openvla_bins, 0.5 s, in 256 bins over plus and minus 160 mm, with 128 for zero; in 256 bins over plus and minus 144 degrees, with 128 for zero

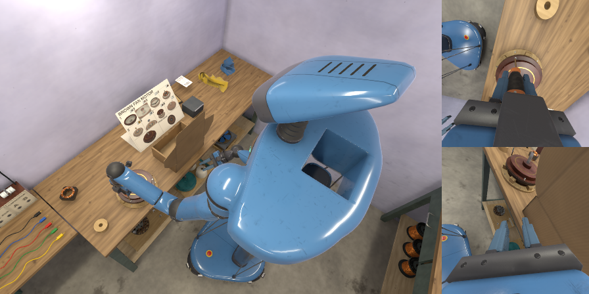R -103 113 1427, -87 40 27, -44 -89 -10, 30. L -475 219 1210, -14 54 83, -90 -42 12, 30. Base. Camera 1380, 11 -55 -83

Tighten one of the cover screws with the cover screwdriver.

128 128 128 128 128 128 82 127 132 135 128 127 127 0 128 128 128
